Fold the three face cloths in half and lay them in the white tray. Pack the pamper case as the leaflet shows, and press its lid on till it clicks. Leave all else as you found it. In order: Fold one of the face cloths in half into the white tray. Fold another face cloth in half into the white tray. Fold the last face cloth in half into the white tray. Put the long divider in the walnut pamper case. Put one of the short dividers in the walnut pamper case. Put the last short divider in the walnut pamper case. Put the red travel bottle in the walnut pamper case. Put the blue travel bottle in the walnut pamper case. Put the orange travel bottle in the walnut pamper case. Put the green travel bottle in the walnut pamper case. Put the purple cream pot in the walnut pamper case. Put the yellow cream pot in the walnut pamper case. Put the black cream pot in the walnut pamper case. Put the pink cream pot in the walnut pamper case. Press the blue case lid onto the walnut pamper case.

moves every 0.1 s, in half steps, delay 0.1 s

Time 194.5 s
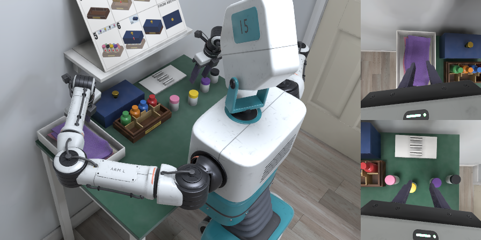C545 R541772593482596522577501563060e627713563 L429765506484595528555485582037e444708412

R538514549499504496500
R521520535500504497500
R508536520
R500548511500502500500
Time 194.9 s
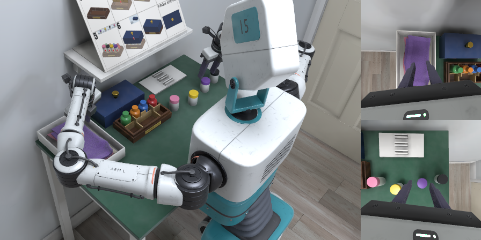C545 R548774603484597520579500562060e629712563 L429765506484595528555485582037e444708412

R496544507
R496532504500500500500
R497516503
hold
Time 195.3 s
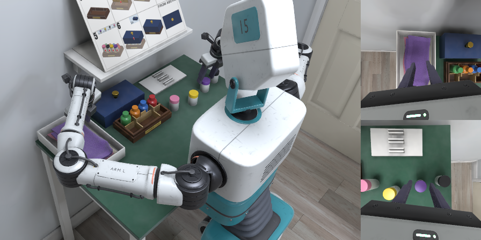C545 R547784605484597520579500561060e627715563 L429765506484595528555485582037e444708412

R500500500
hold
hold
R500500500500500500488
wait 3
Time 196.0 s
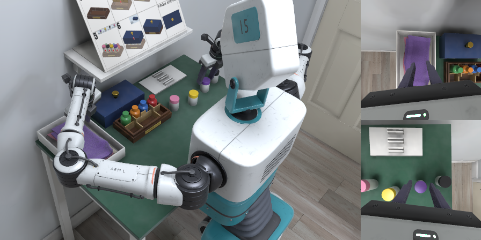C545 R547784605484597520579500561048e627715563 L429765506484595528555485582037e444708412

hold
hold
R500500500500500500488
hold
hold
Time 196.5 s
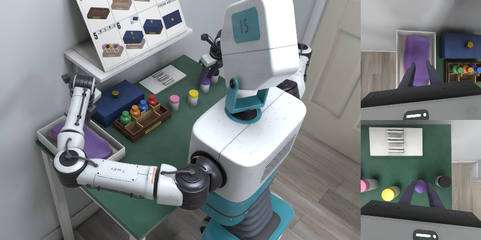C545 R547784605484597520579500561039e627715563 L429765506484595528555485582037e444708412

hold
R500500500500500500496
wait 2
R500482500
R499462499
R497446497
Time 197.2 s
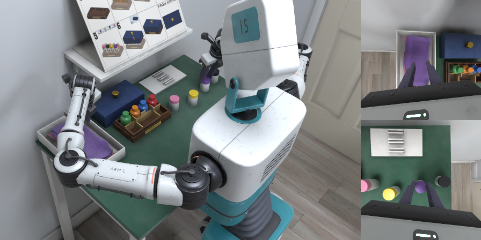C545 R547780605484597520579500561039e628714563 L429765506484595528555485582037e444708412

R492438494500498500500
R477440481500496500500
R461448468500494500500
R456466462500494500500
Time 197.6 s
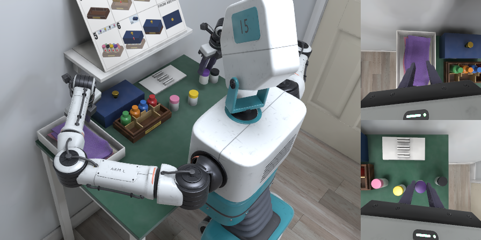C545 R542767600483597520578500563039e624713564 L429765506484595528555485582037e444708412

R455484457500494500500
R452492452500496500500
R451494447500496500500
R449496446500496500500
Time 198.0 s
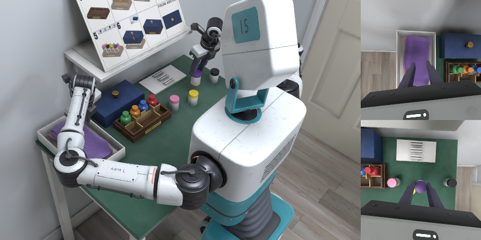C545 R532765590483597520575500566039e616714567 L429765506484595528555485582037e444708412

R449498446500496500500e456504508
R449498446497494500500e453498508
R451500447499494501500e453504506
R451500447500494500500
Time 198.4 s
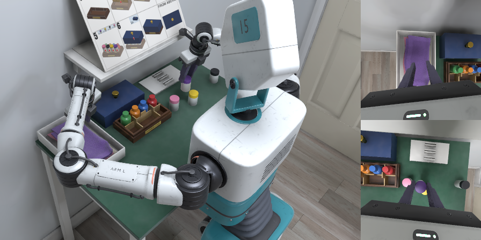C545 R521764578482597519573500569039e606715568 L429765506484595528555485582037e444708412

R451500447500494500500
R451500450
R451502450499496501500
R451502450499494501500
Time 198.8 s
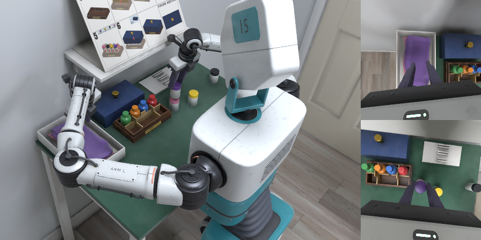C545 R510765567482597518570500571039e594717568 L429765506484595528555485582037e444708412

R451502450500494500500
R452504455
R457508463500496500500
R472512476
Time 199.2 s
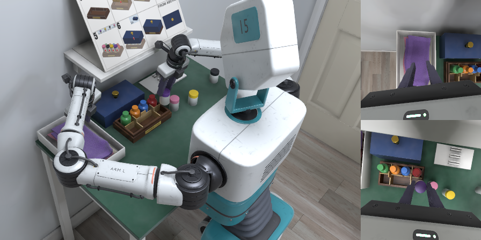C545 R500766558481597517568500573039e584718567 L429765506484595528555485582037e444708412

R486516488
R493520496
R499520499
R500518500
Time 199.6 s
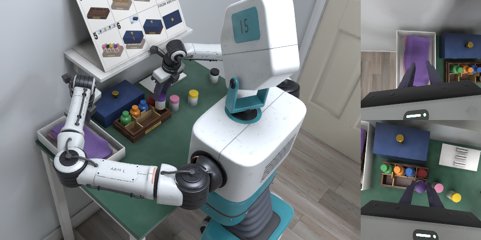C545 R497770555481597517567500574039e580720566 L429765506484595528555485582037e444708412

R500516500
R500510500
R500504500
hold
